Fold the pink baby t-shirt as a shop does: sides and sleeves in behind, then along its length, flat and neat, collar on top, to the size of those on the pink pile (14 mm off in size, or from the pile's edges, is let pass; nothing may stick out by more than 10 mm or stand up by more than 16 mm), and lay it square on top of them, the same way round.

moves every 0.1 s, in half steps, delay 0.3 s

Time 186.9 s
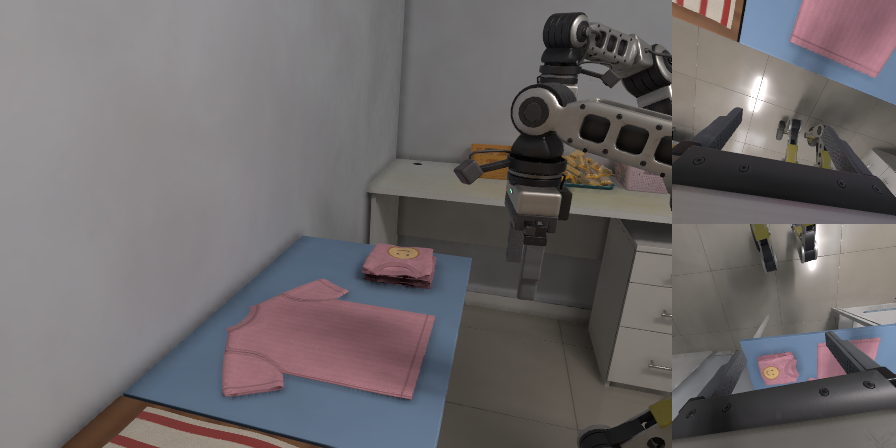C519 R600548489500600500481500402110e660510526 L562573405500600500519500598110e618534362

hold
B501500504
B503500516
B506500531
R499500498 L501500497 B508500546
R499500498 L501500497 B510501558
L501500497 B512501566
R498500496 B513501571
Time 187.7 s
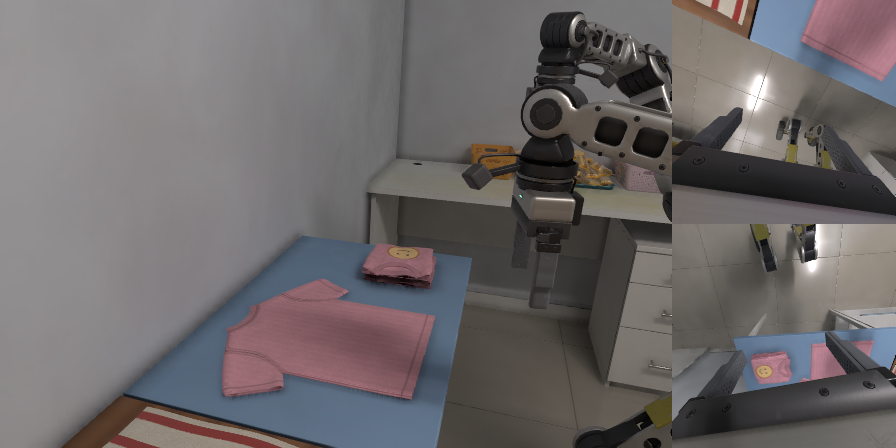C519 R595548482500600500489500401110e652510523 L564573395500600500511500599110e623534357

R499500498 B514501573
B513501572
B512501566
B510500556
B508500543
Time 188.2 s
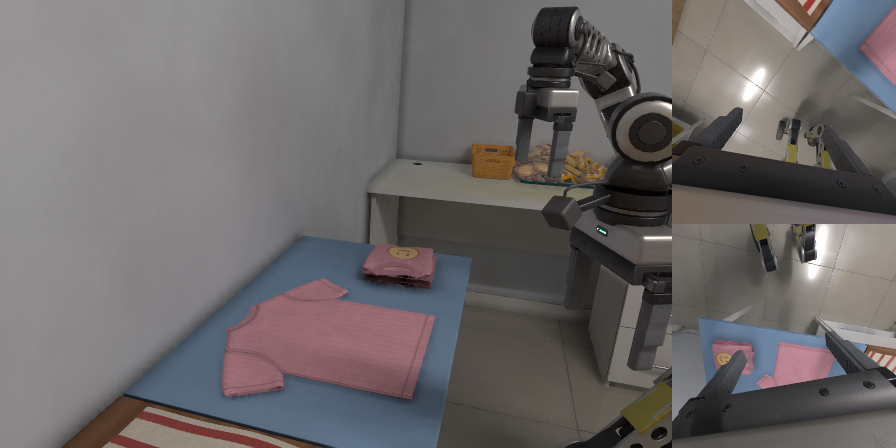C519 R583548456500600500515500401110e627510510 L575573364500600500485500599110e643534342

R499500503 B505500529
B502500514
L497500504 B505500503
L497500504 B514500499
R498502501 B527500499
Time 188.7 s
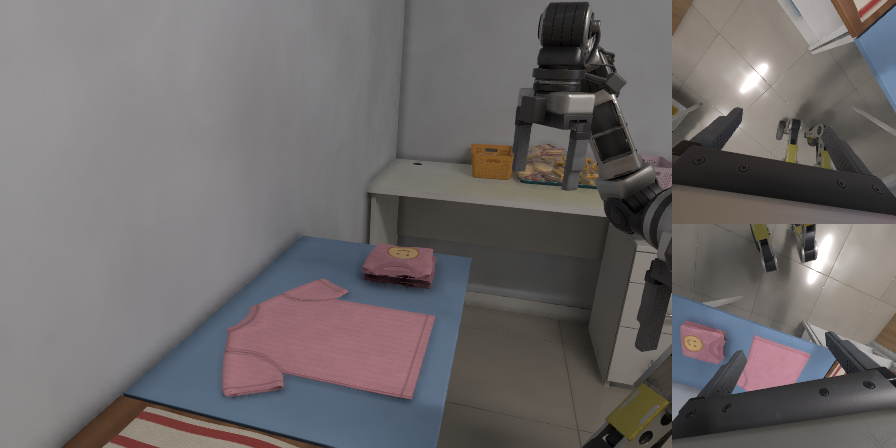C519 R579548440500600500529500404110e615510501 L585573348500600500471500596110e655534337

B538500500
B548500500
B556500500
B562500500
B566500500
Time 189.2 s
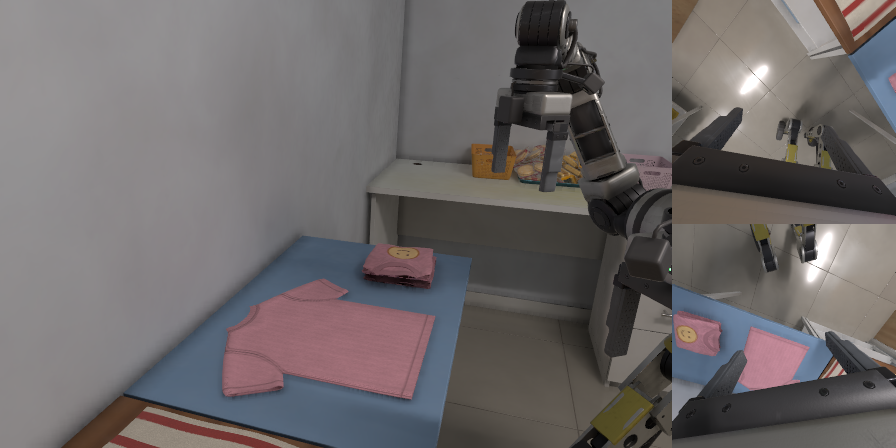C519 R565548437500600500528500404110e601510497 L570573345500600500472500596110e639534333

B567500500
B565500500
B561500500
B555500500
B548500499
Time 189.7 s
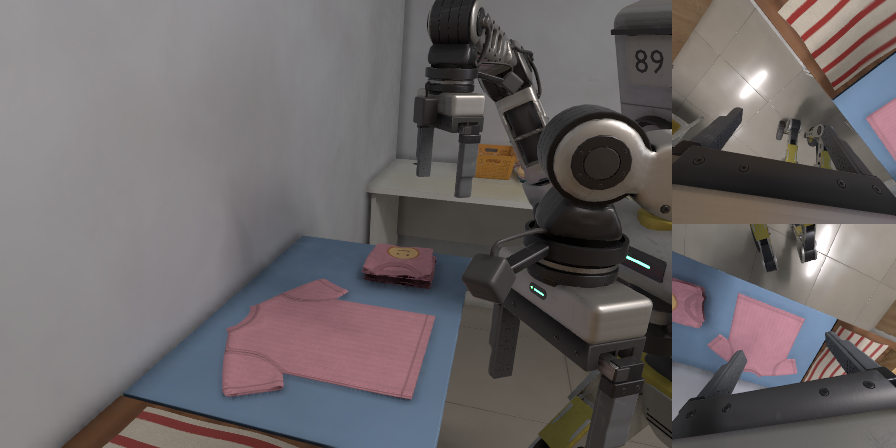C519 R532548427500600500528500404110e568510487 L537573335500600500472500596110e606534323

B538500499
B527500500
B515500500
B505500498
B501500489
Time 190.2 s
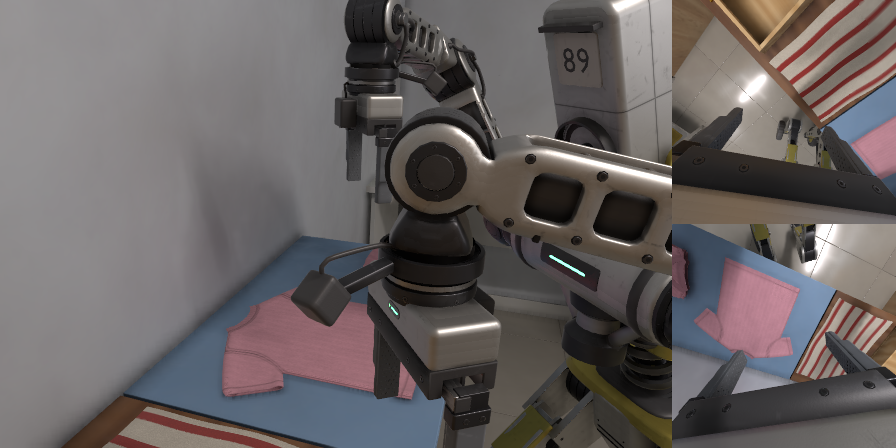C519 R509548420500600500528500404110e545510481 L514573328500600500472500596110e583534316

B502500476
L498500501 B506500461
R496500502 B508500449
R499500503 L498500501 B510499439
L499500503 B511499432
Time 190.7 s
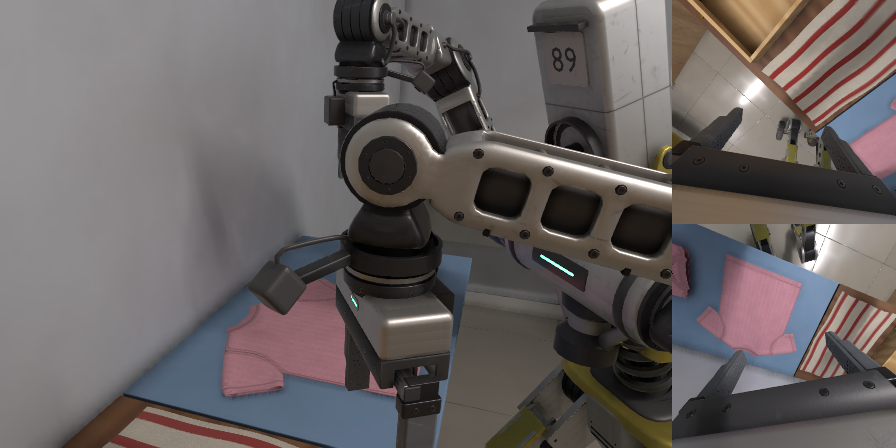C519 R507548426500600500522500402110e547510484 L506573334500600500478500598110e574534317

R499500503 B511499427
B511500424
B511499424
B511499427
B510499433
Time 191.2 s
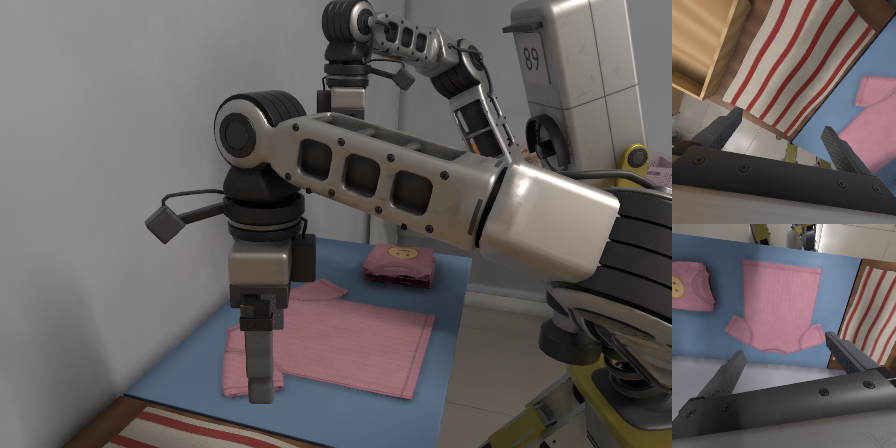C519 R504548452500600500497500400110e557510497 L480573362500600500503500600110e542534329

B508500441
B507500452
R501500497 B505500464
L499500498 B504500477
B502500490
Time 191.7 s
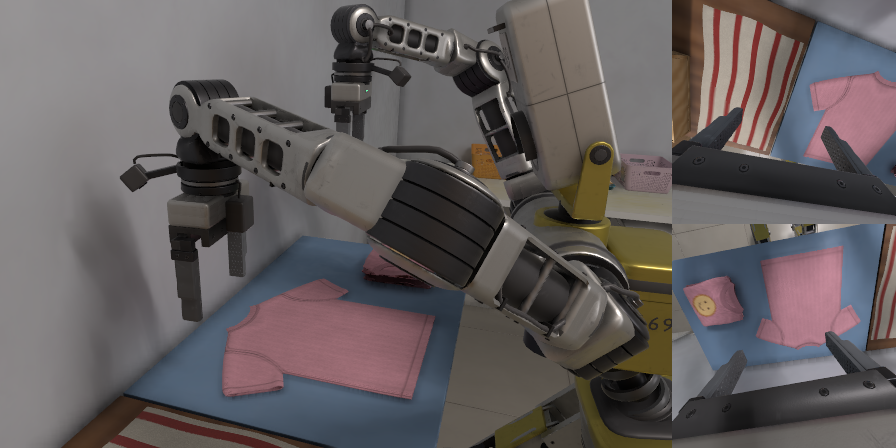C519 R508548475500600500473500404110e570510507 L463573394500600500526500596110e516534347

R499500498 L500500496
R499500498
hold
hold
R502504495 L501502502
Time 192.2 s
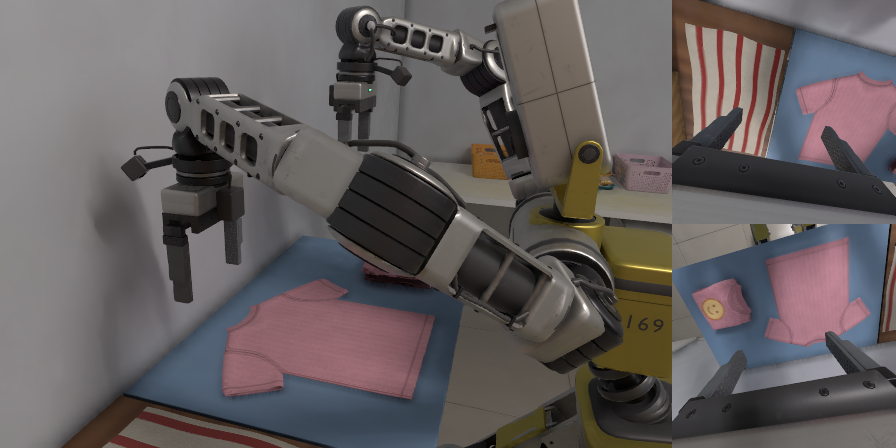C519 R509548478500600500470500405110e572510508 L461573399500600500530500595110e512534350

R505510487500500500496e496504506 L501504502500500500495
R505518475e491508509 L501508506
R508524467500500500495e488510508 L503512510500500500495
R511532454e491504500 L504518512
R515538446500500500493e495498489 L504520513500500500493
R517546436e495494480 L505524515
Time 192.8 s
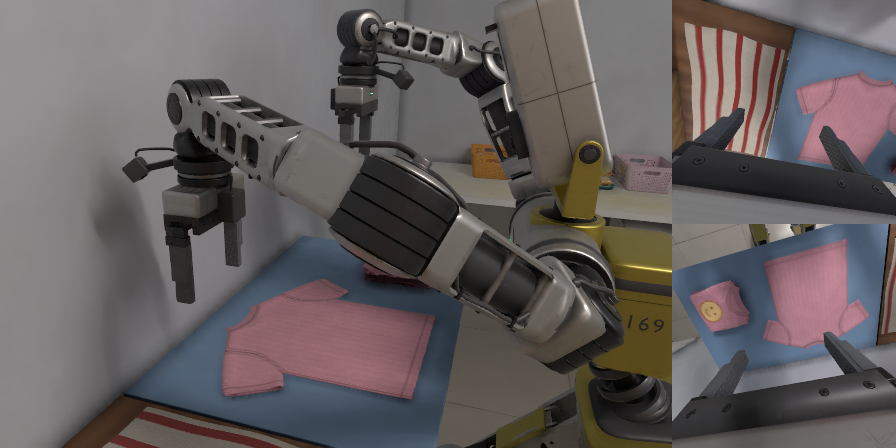C519 R509551474500600500469500405101e571511509 L461574400500600500530500595100e511534350

R517550431500500500493e492496475 L506526517500500500492
R519554426e489496468 L506528517
R520558423500500500491e487496464 L504532518500500500491
R522562422e484498459 L505534520
R522564422497500499491e482500455 L505536520500500500490
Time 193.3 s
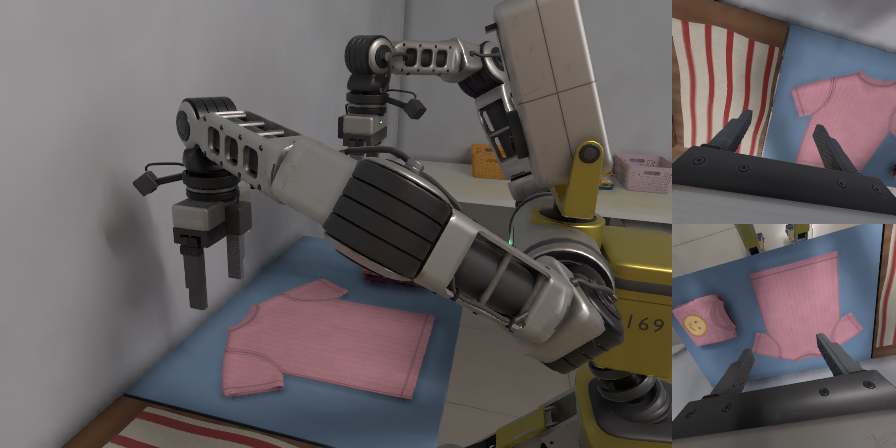C519 R513562458500600500470500405087e569510503 L463580404500600500530500595085e510535351

R519564426e481504452 L507538519
R517564427498500501491e479506448 L506538517500500500490
R517566431e479508448 L505540515
R516566438500500500491e479510448 L504542513502502499490
R514562446e481514452 L504542513
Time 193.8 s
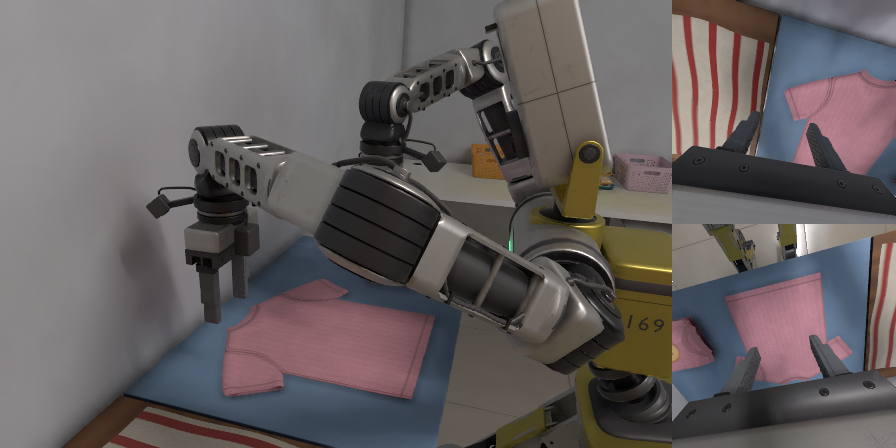C519 R519579438500600500469500405060e564510491 L464590409500600500530500595057e508538352

R513562454500500500492e481516456 L504542512500500500496
R510560462e481516461 L503540510
R506558468498500501496e476520469 L502540508500500500497
R506554472e475522477 L501540506
R506552477500500500495e474524479 L503540505500500500497
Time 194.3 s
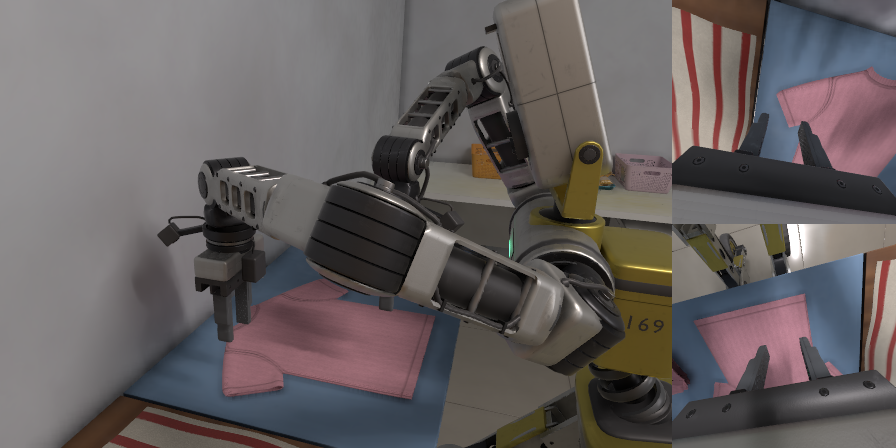C519 R523596423500600501469501405043e558514478 L465601412500600500531500595042e506541353

R505546479e477522480 L503538505
R503544483500500500497e475524486 L500536504
R502540486e474526493 L500532504
R504534489e471528501 L502528504
R503520492e468530516 L501518502
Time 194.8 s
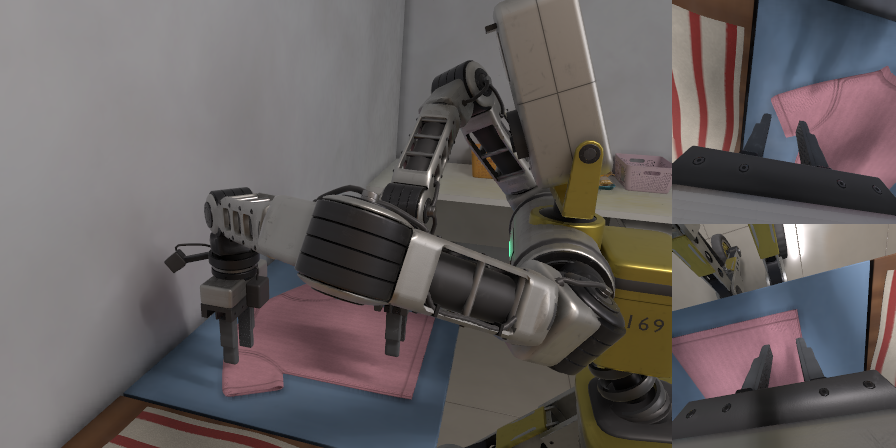C519 R524610416500600500469500405031e551520472 L466611414500600500531500595036e503544354

R501506497e463534529 L501506502500500500497
Re462540536 L500500500
Re461546535
Re462550532
Re465552528
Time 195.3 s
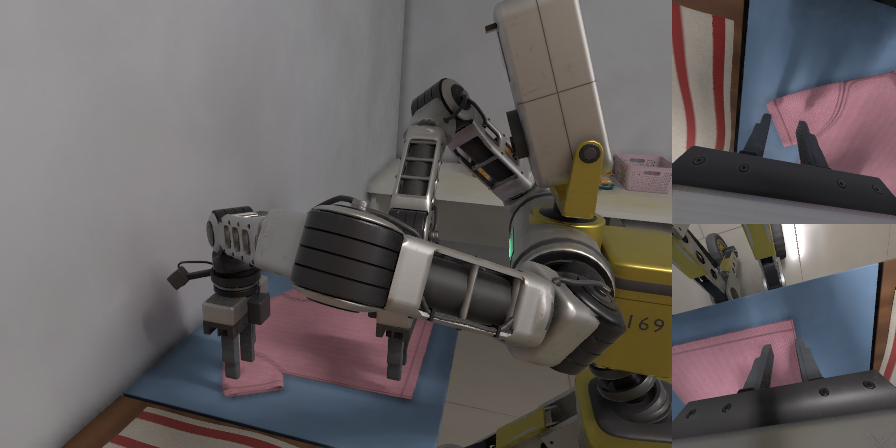C519 R525616414500600500469500405031e542529477 L466616414500600500531500595033e503546355

Re468556525
R500500500500500500497e469562522
R499506498e477550516 L500506500
R501518497e487530502 L501516502500500500497
R502522495 L501520502
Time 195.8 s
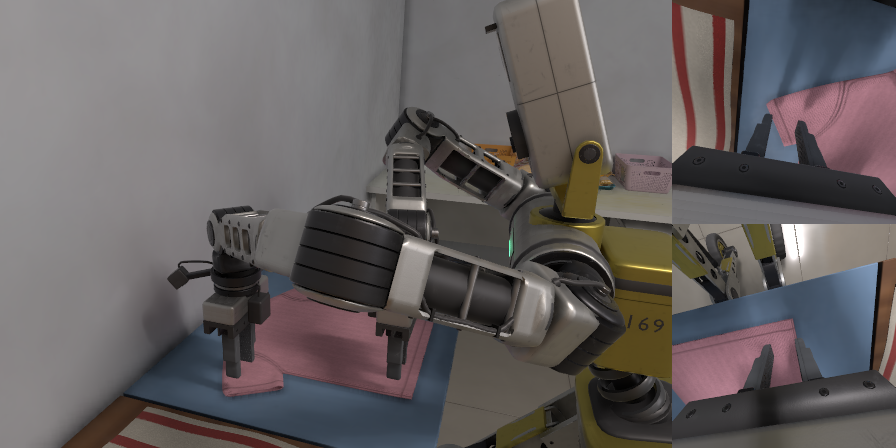C519 R525616414500600500469500405030e533544484 L466616414500600500531500595033e503546354

R501520497 L500518500
R499514498 L500514500
R500510500500500500497 L500510500
R500506500500500500497
hold
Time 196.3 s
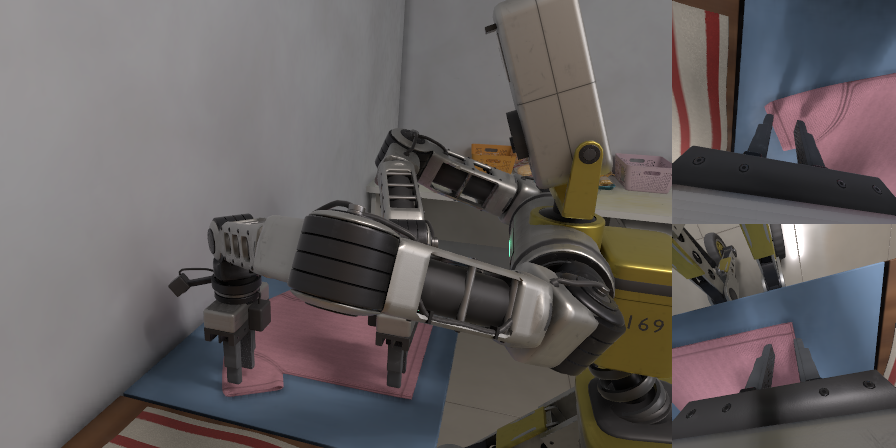C519 R525620414500600500469500405028e531549484 L466620415500600500531500595030e502547355

L500500500
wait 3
R500502500 L500502500
R500508500 L500508500
R500514500 L500516500
R500516500 L500518500
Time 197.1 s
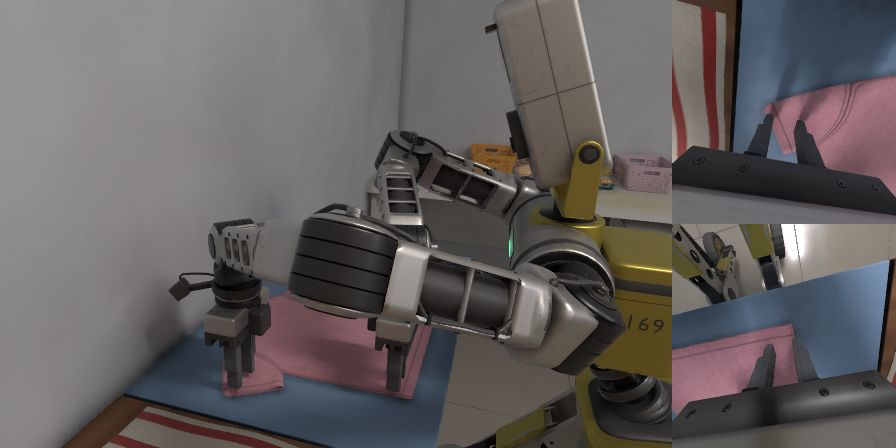C519 R524621414500600500469500405025e531549483 L466621415500600500531500595030e502548355

R500516500 L500518500
R500516500 L500516500
R500512500 L500514500
hold
L500512500
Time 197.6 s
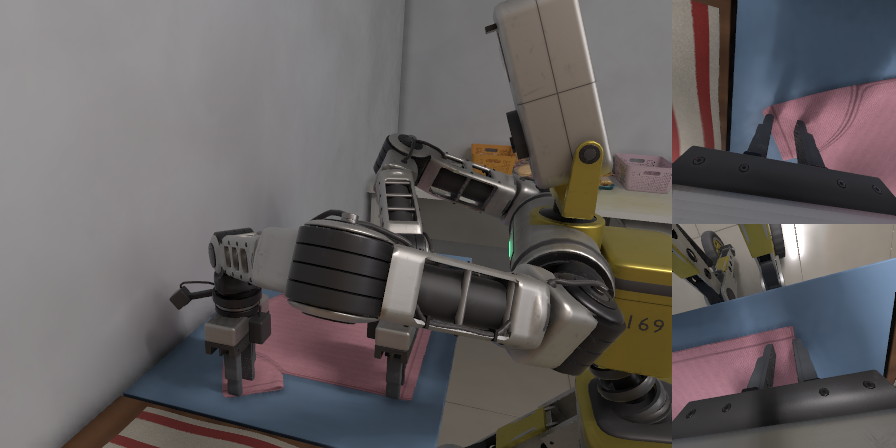C519 R525624414500600500469500405025e530551483 L466624415500600500531500595030e501549355

R500508500 L500510500
R500506500 L500508500
hold
R500504500 L500506500
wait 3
R500506500
hold
R501506502500500500497 L500508500500500500494
L501508502
R502504504499500498493 L502508504500500500497
L502508504
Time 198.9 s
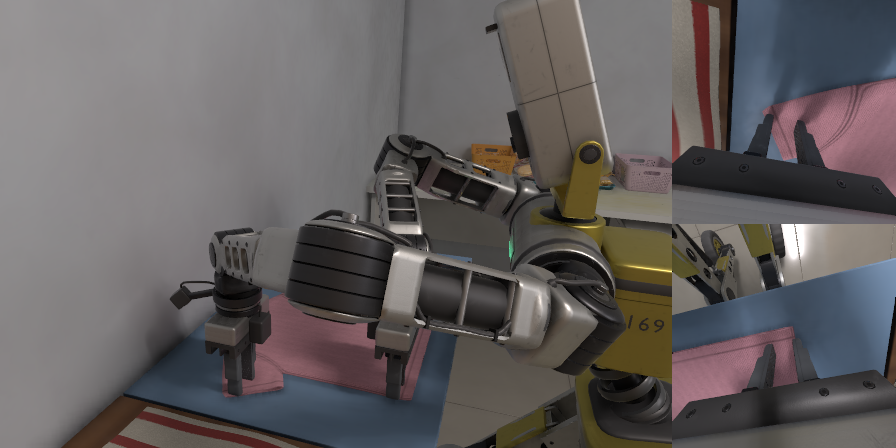C519 R525624414500600500469500405024e530551483 L466624415500600500531500595025e501549355

R502506504500500500497 L502506504502500499495
L503506505
R503506505500500500497 L503508505500500500496
L503508505
R501506506499500498497 L503508505499500498496
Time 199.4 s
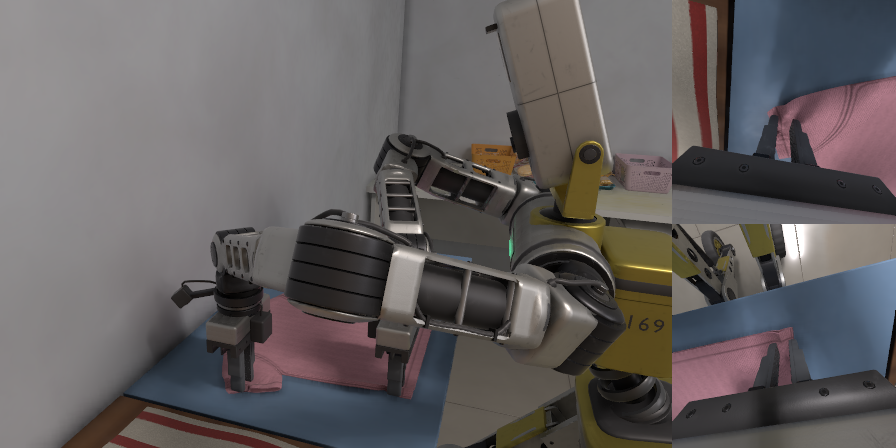C519 R525624414500600500469500405015e530551484 L466624415500600500530500595018e501549355

R501506506 L503508505
R501506506500500500497 L503508505502500499497
R501506506 L503508505
R503506505 L502508504500500500497
L502508504
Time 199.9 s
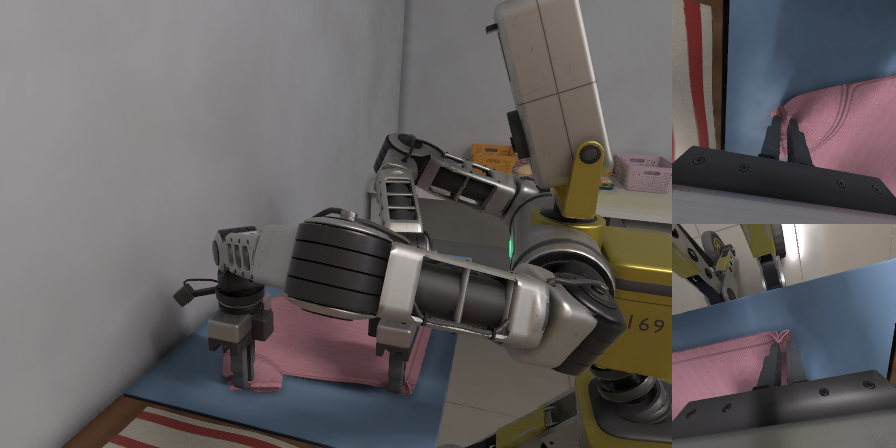C519 R525624415500600499469499405004e530550485 L467624417500600500531500595006e501549356

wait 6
L501506502
hold
L500508500
hold
hold
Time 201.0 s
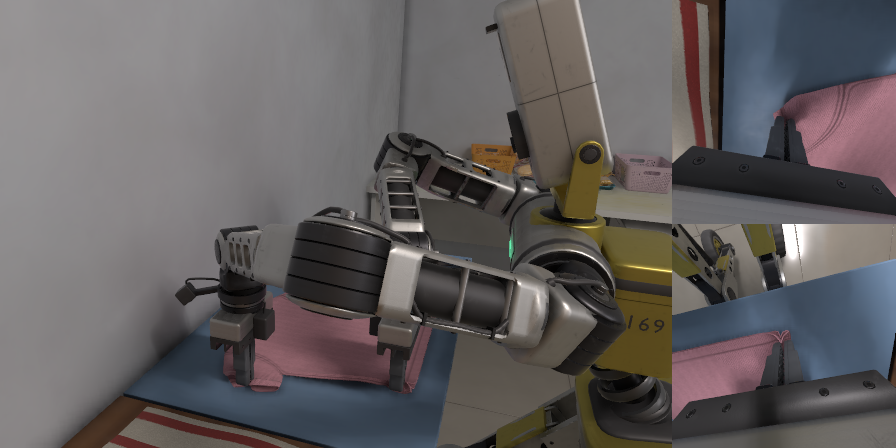C519 R525624416499600499469499405004e531550486 L467624418499600500531500595003e501549357

R499508503
hold
hold
R501506502
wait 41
L500506500499500498500
R499504503 L500504500
R500502504499500498500 L500498500
R502500504 L500492500497500499500
R501498502496500500500 L501484502
R501494502495500503500 L502476504496500502500
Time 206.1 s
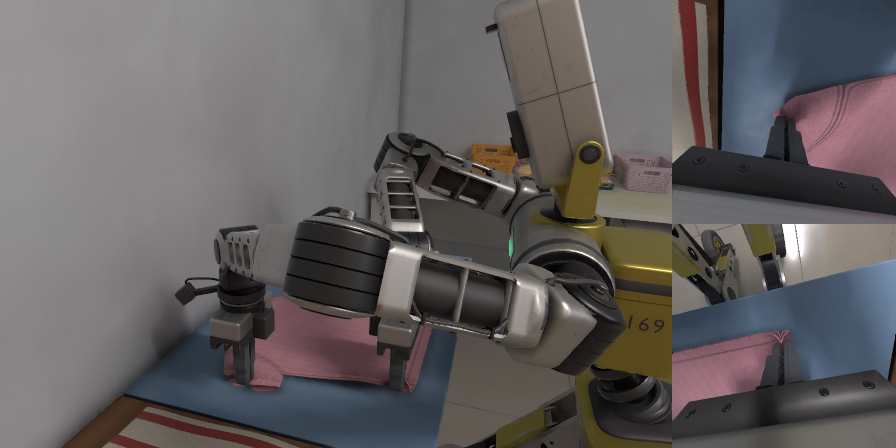C519 R525624416500600499469499405004e531550486 L467624418500600500530500595003e500549357

R501490502495500503500 L502474508496500502500
R502490504494500501500 L504472512494502501500
R500490504492500502500 L504468513494500501500
R501488506490500503500 L505468520495500503500
R504488507490500503500 L507468523495500503500
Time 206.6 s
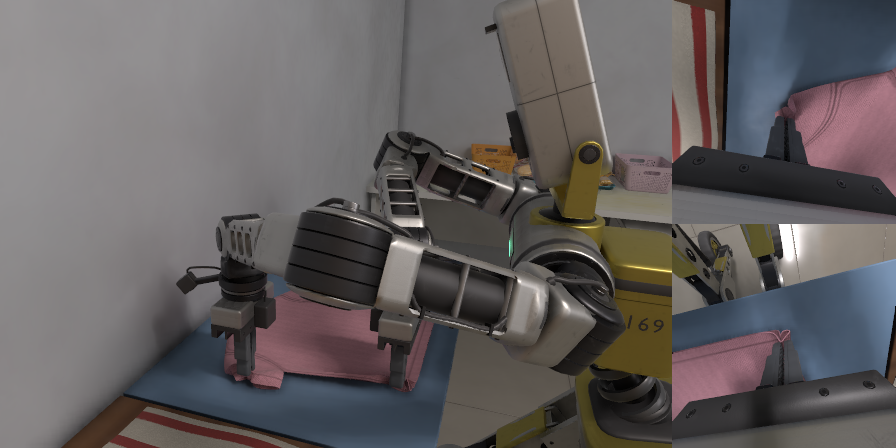C519 R526623416499600495469495405003e531550489 L467619419499600497531503595003e501546360

R503488510490500503500 L510468529492500502500
R504488512490500503500 L511468535492500502500
R504490513488500504500 L513472540492500502500e503478547
R504492513488500504500 L513476545492500502500e503480552
R505492515488500504500 L515480548493500504500e502484555
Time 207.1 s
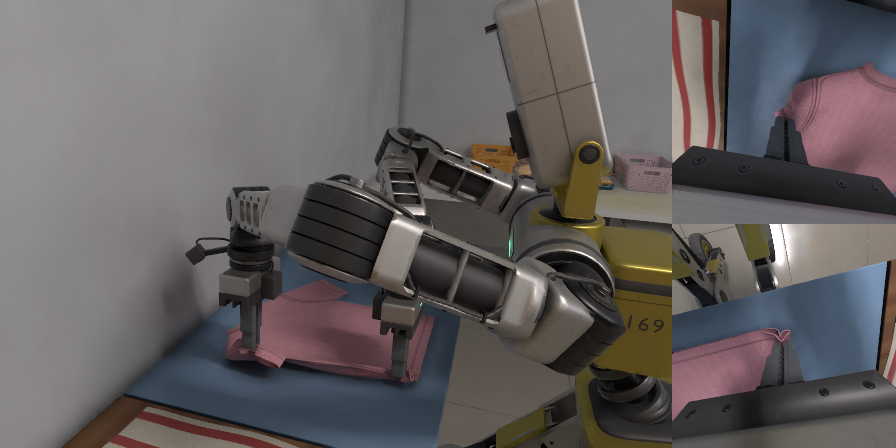C519 R526620418496599487470486406003e532549497 L469610425498600490531510595003e501541367

R503494516488500504500 L517486552493500504500e503490556
R504494518488500504500 L518490554492500502500e503494561
R506496517488500504500 L518496556492500502500
R506498517488500504500 L518502554493500504500
R506502517490500503500 L517508552493500504500
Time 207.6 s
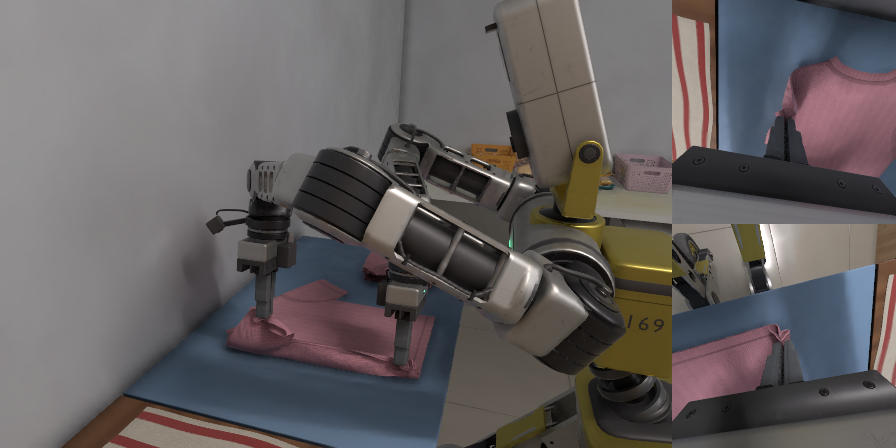C519 R527617422493597476470475408003e535549507 L473605437495598483530517594003e502538382

R505504515490500503500 L516514550492500502500
R503504514488500504500 L514518547492500502500
R504506513488500504500 L512522543493502504500
R504506513490500503500 L511524537493502504500
R503506510490500503500 L511526530495500503500
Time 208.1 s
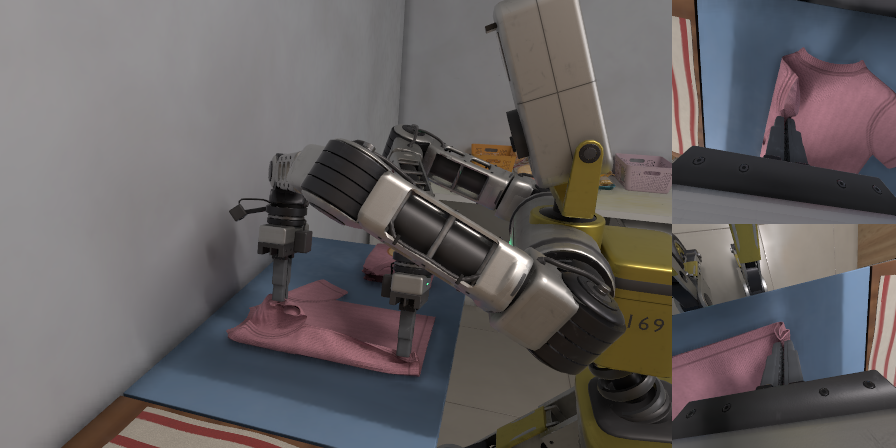C519 R529617427490594466471465411003e538551517 L478606451493597476530525592003e504540399

R502508508490500503500 L508528525495500503500
R503508505490500503500 L506530521495500503500
R503508505493500504500 L505528515494500501500
R502506504493500504500 L504526512494500501500
R502506504494500501500 L502524508496500502500
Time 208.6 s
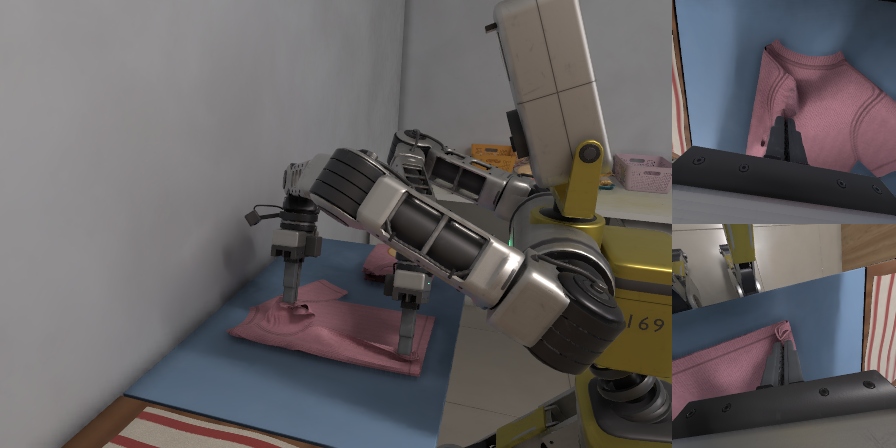C519 R530619430487590458473456415003e541555524 L481613460490595470530531590003e506545410

R501506502494500501500 L503522505496500502500
R500506500496500502500 L502516504
R500504500496500502500 L501514502498500501500e504504513
L500510500498500501500
L500506500498500501500
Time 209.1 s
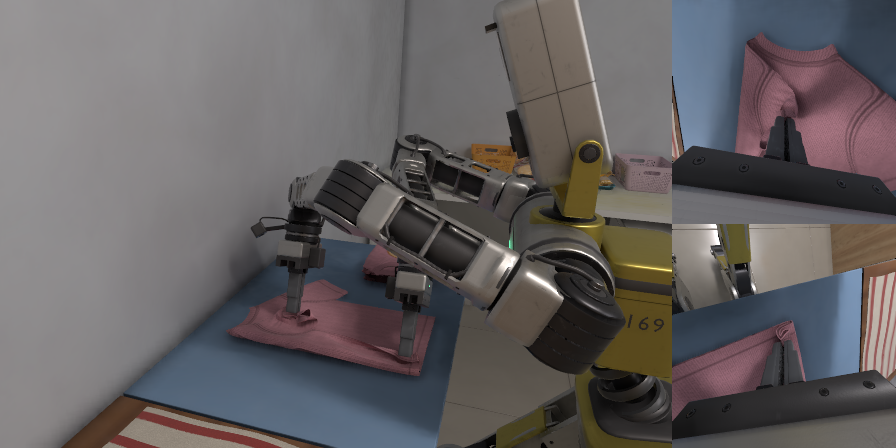C519 R530621430485587452473450418003e542558527 L482619462490593466529536589003e506550414

hold
hold
hold
R500502500498500501500
hold
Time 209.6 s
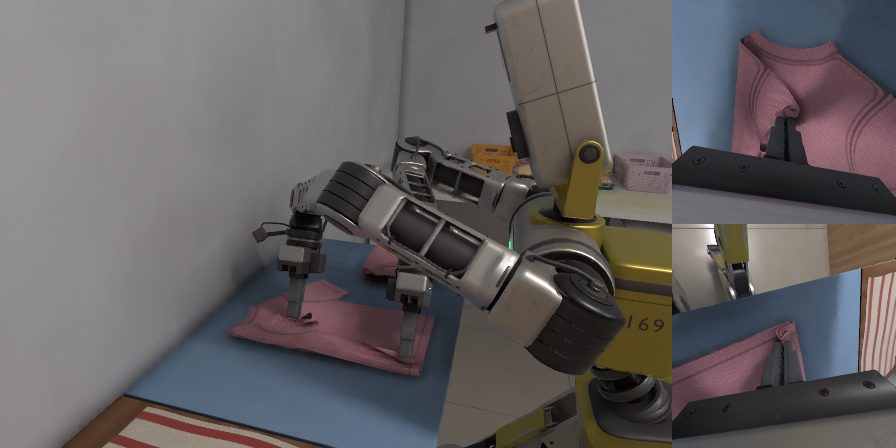C519 R530621430485586451474449418003e542559528 L482621463489593465529537588003e507550415

R501500502500502500504 L500500500500500500510
Re501492497 L501500502500500500505
R499500503500500500506 L500498504500500500507
R500500504 L501498506
R501498506500500500505 L503498505500500500506
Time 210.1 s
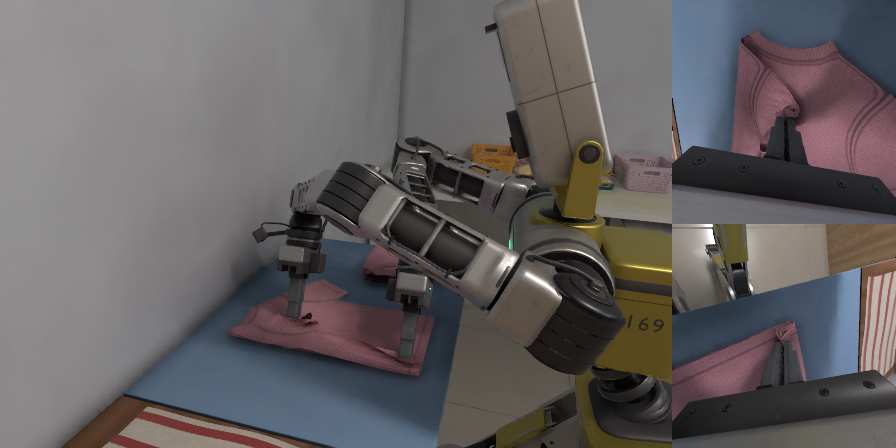C519 R530621431484586451473448419005e543558528 L482621463489593465529537588006e507550415

R503498505 L503498505
R503498505500500500505 L502498508500500500506
R503498505 L502498508
R503498505500500500504 L504498507500500500505
R503498505 L504496507
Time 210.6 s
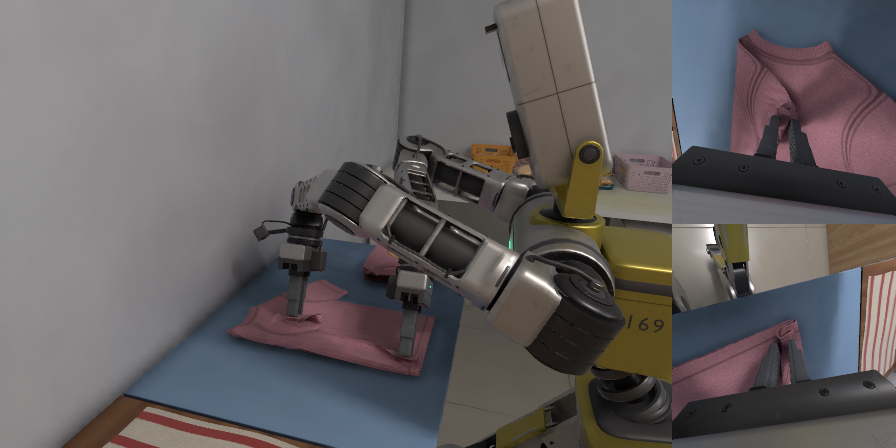C519 R530621432484586451473448419019e544558529 L482621464489593465529537588022e508550417

R501498506
L500498504
hold
R500500500
hold
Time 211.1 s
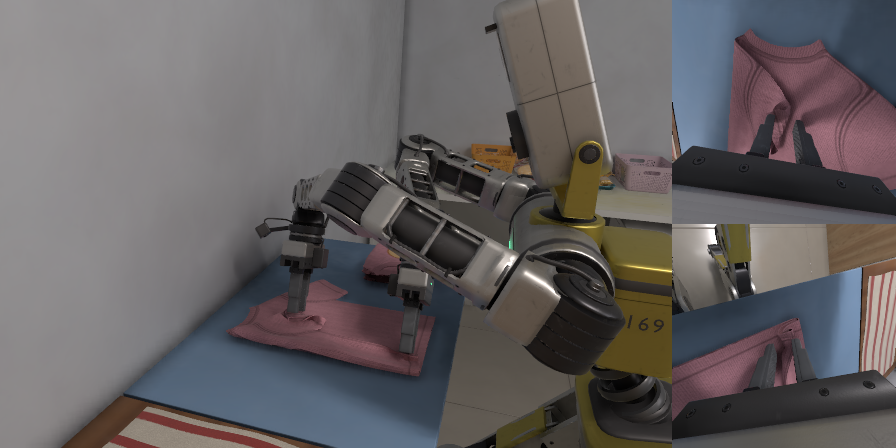C519 R531620433484586451473448419023e545558531 L483620466489593465529537588027e508551418

hold
R500498500502500499503 L502500499502500499500
R502498499505500497504 L501498497504500498504
R502496499510500497500 L500496496508500498500
R501494497513500496500 L500494496512500496504
R501494497517500494500 L500494496515500495500
R501494497521500494506 L501494493517500494503
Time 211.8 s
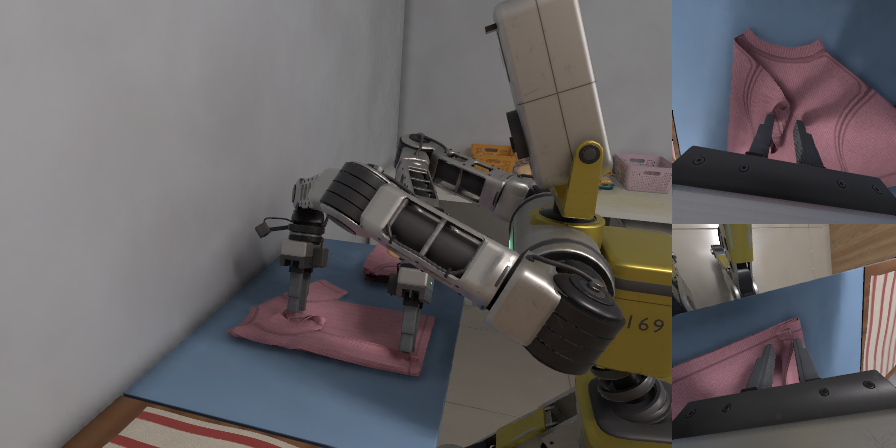C519 R531620433485588454473452417027e544556529 L483620466490594468529534589031e508550416

R501494497525500492500 L501494493520500495500
R500494496527500491504 L501492493521500494503
R501496497530498492500 L501494493523500493500
R501496497531498491504 L501496493525500492503
R501498497533500490500e485472434 L501498493527500491500
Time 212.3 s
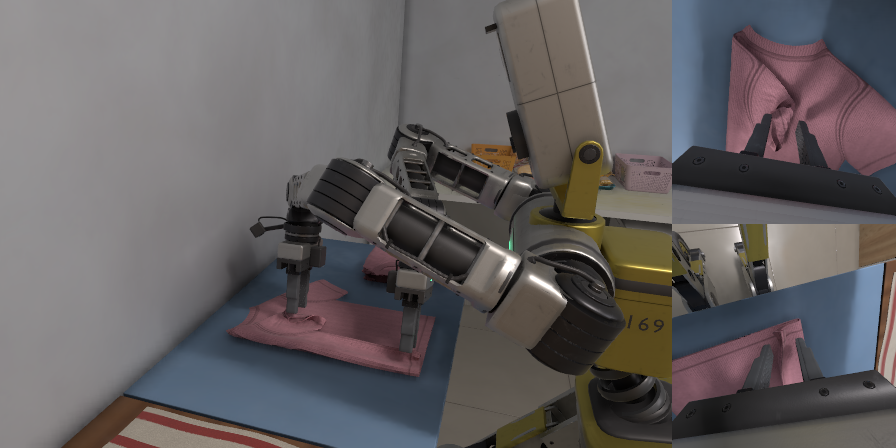C519 R531618433492596473470471409037e539550518 L483618464495598484531517594038e503546405

R501498497532500489503 L502500495527500491503
R502500499530500489500 L501500497525500492500
R501500497530500492500 L499500498525500492500
R499502498526500494500 L499502498519500493500
R499504498520500495500 L499506498513500496500e496504478
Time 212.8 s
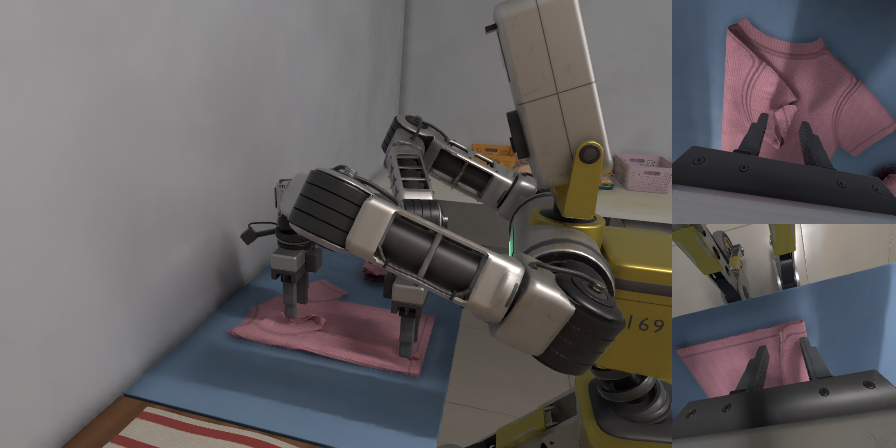C519 R532618432501600501470501405044e535544501 L483617462502600507531492595044e499547390

R501508502513500496500 L501510502510500497500
R500510500512500496500 L500512500508500498500
R500512500510500497500 L502512499507500496500
R500510500508500498503 L500510500505500497503
R500506500505500497500 L500506500504500498500
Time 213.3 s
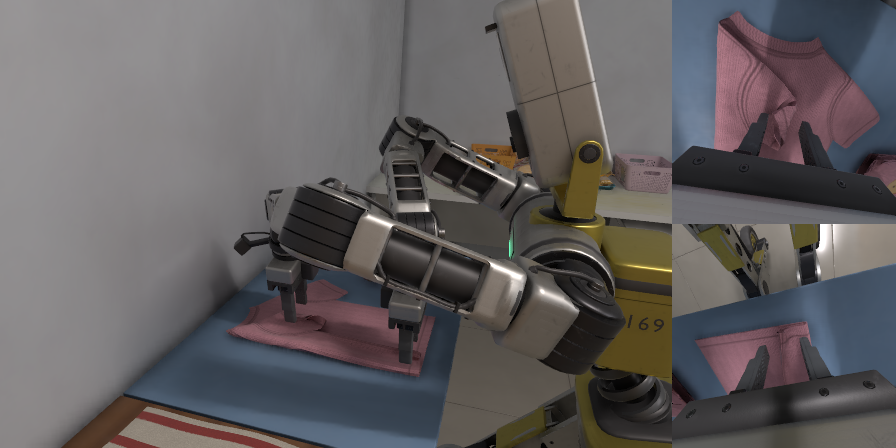C519 R532619432506598519470520407044e533544490 L483619462506598520530479593044e497549383

R500504500504500498500 L500504500
hold
R501502502 L501502502
L502502504
R500500504 L502500508
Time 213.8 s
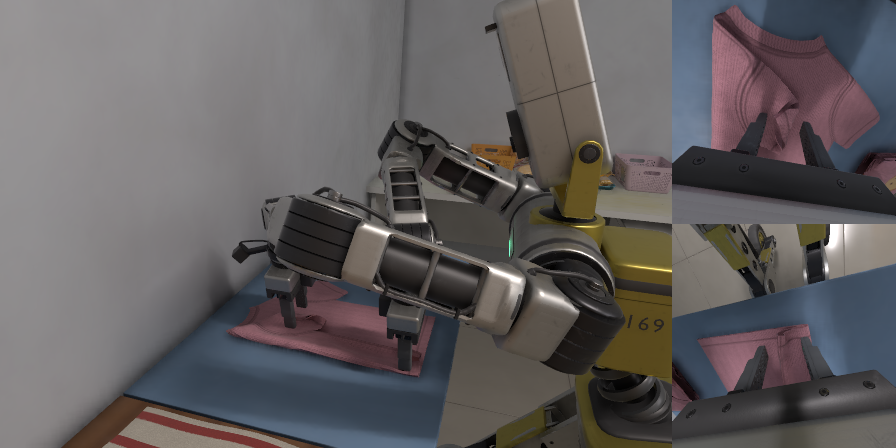C519 R532621432508597523470525408047e533545487 L483621462508597523530476592047e496551382

R501500506 L503500510
R502500508 L504500512
R502500508 L504500512
R503500510 L504500513
R505502511 L505500515
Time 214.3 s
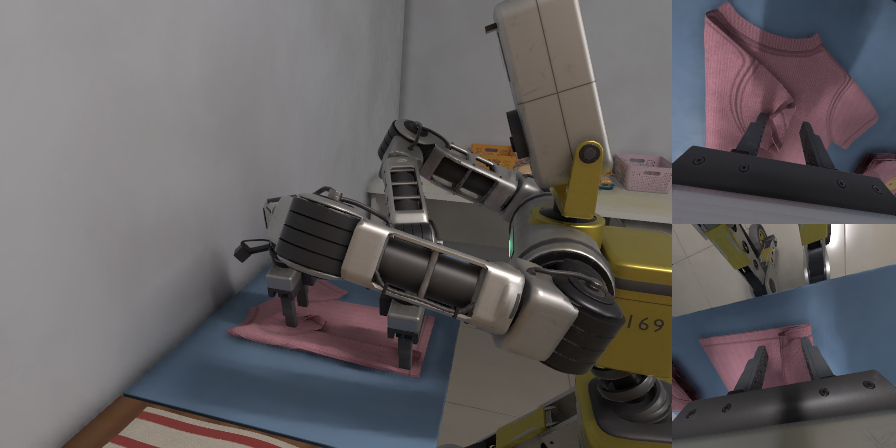C519 R532621433508597523471525408047e533545488 L484621464508597523530476592047e496551383

R505502511 L506500517
R504500512 L504500518
R504500512 L504500518
R504500513 L506500517
R504500513 L506500517
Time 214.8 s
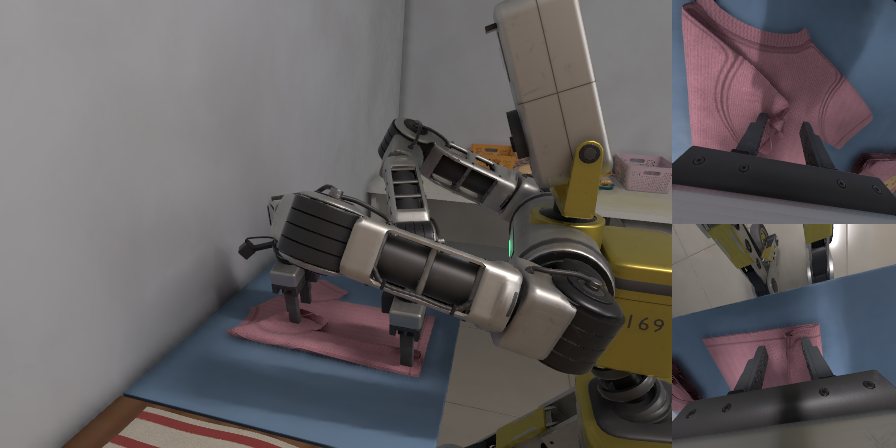C519 R533621436507597523471525408047e533544491 L485621468508597523530476592047e497552387

R503500514 L505500520
R504500513 L505500520
R504500513 L507502519
R504500513 L507502519
R503500514 L504500518
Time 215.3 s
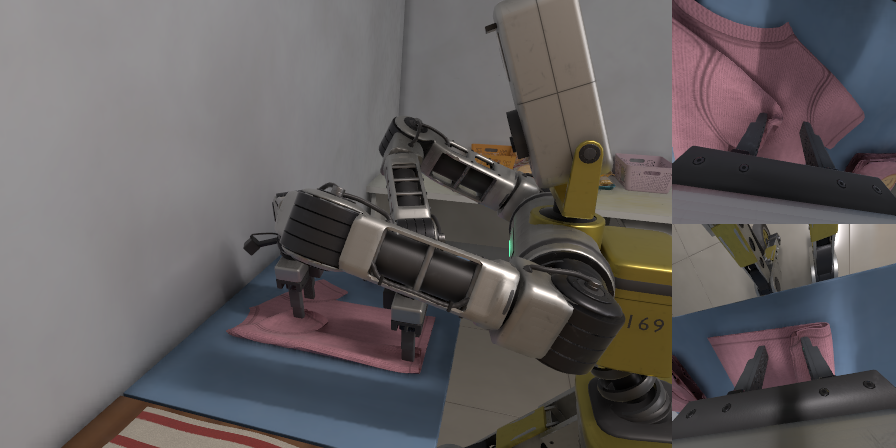C519 R534621439508597523470525408047e534544494 L487621473508597523530476592047e497552392

R504500513 L506500517
R504500513 L506500517
R504500513e506492508 L505500515
R504498512 L504498513
R503496510 L504496513
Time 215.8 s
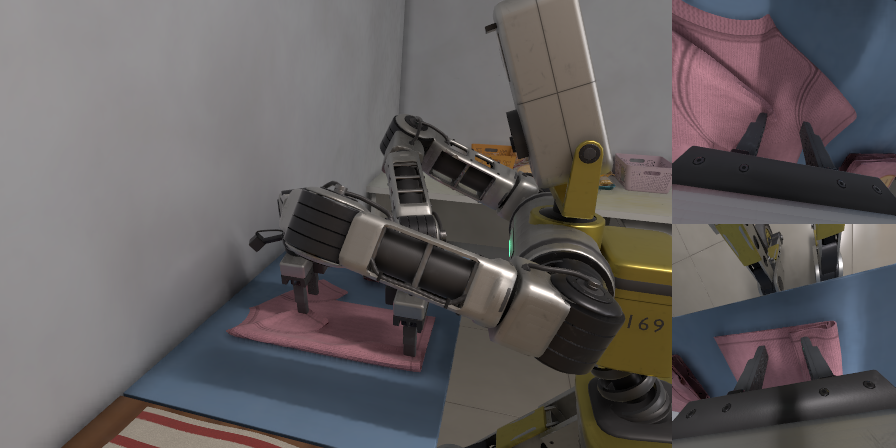C519 R535621443508597523470525408047e534543498 L489621478508597523530476592047e498553396

R503494510 L502494513
R503492510 L503492510
R504490507 L504492507
R503492505 L502492508
R502494504 L501494506
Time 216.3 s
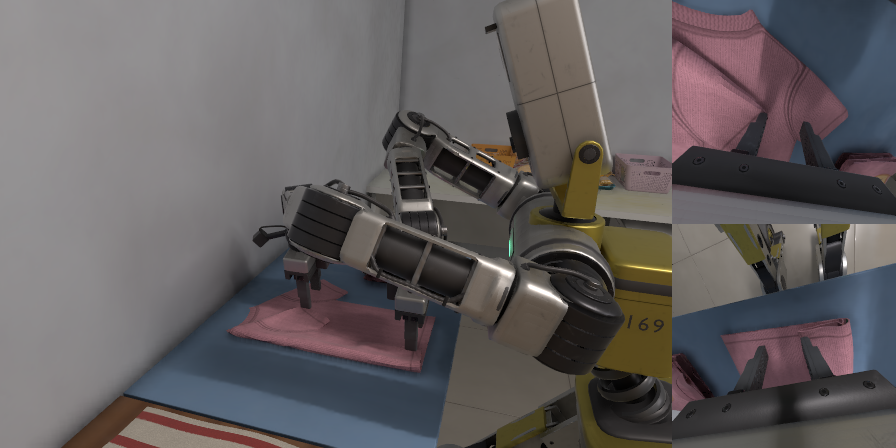C519 R536620446507597523470525408047e536542501 L490620481508597523530476592047e499553399

hold
hold
L500500500
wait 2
R500498504 L499498498
R503496510 L497496495
R506492517 L497494490
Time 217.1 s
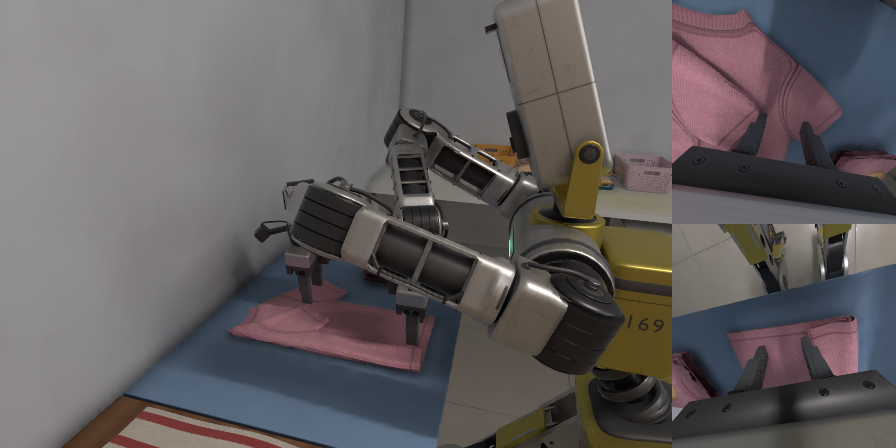C519 R536618447508597523470525408047e537541502 L490619482508597523530476592047e499553400

R507490523498500501497 L497494486498500501497
R509488531496500502500 L497490481496498502500
R510486538496500500500 L497488477496500502500e503480487
R511482546496500500500 L497486472496500502500
R513480549496500502500 L498486470494500501500
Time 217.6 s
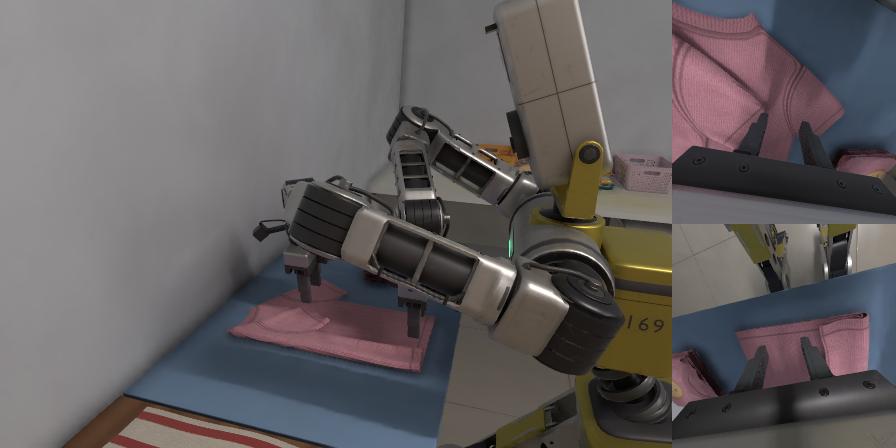C519 R538616452507597522470523407044e539540508 L489617480507597522530477593044e499551398

R513478554495500503500 L501484466494500501500
R512478556494500501496e549496567 L503484465494500501496
R510480557494500501500 L504484462495500503500
R509482558495500503500 L508486462492500502500
R503482561495500503500 L514488460490500503500
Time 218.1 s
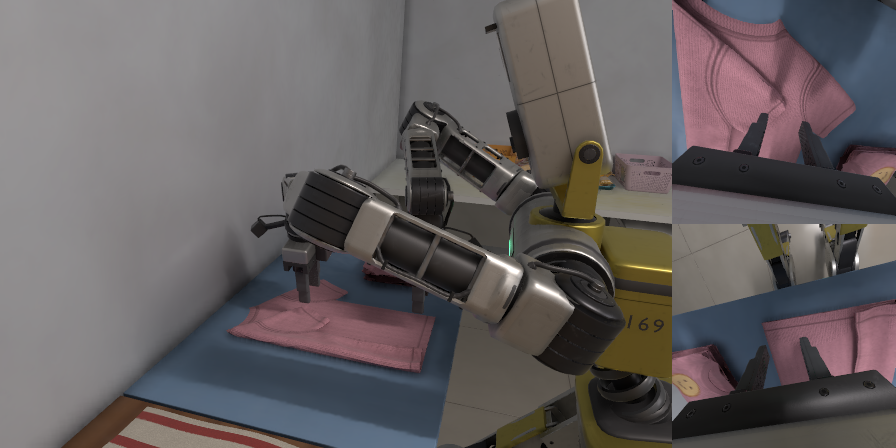C519 R541611465506598517470518406041e549539525 L489613471506598517530482594040e499546392

R497484566492500502500 L519488457490500503496
R486484571492500502500 L525488452490500503500
R475486575490500503496e570532557 L533488450490500503500
R461486575490500503500e565528546 L542490450490500503500
R452488570491500504497 L548492452490500503496
